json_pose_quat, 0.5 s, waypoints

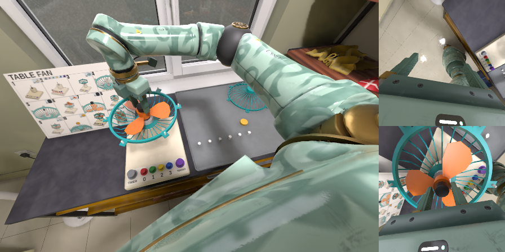R 496 -72 227, 0 0 -100, -92 -39 0, 44. L 305 417 386, 0 -1 -100, 28 -96 0, 110. Base. Head -34 55. Camera 137 -40 555, 48 -32 -82, -55 -83 0
{"right": {"position": [0.496, -0.072, 0.227], "rotation": [0.002, -0.835, 0.551, -0.001], "gripper": 0.044}, "left": {"position": [0.305, 0.417, 0.386], "rotation": [0.002, 0.990, 0.143, -0.002], "gripper": 0.110}, "base": [0.000, 0.000, 0.000], "head": [-0.588, 0.956]}

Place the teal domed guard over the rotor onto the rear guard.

{"right": {"position": [0.496, -0.074, 0.269], "rotation": [0.002, -0.835, 0.550, -0.001]}}
